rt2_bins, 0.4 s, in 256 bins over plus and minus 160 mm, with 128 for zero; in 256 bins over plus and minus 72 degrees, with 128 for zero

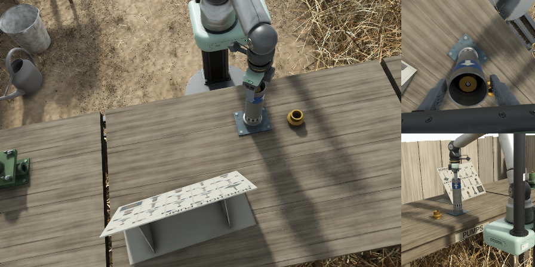R 519 35 219, 0 0 -100, -77 64 0, 72. Base. Camera 1102 -170 1124, -45 1 -89, 17 98 -8

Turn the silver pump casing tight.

0 128 128 128 128 128 208 88 128 128 128
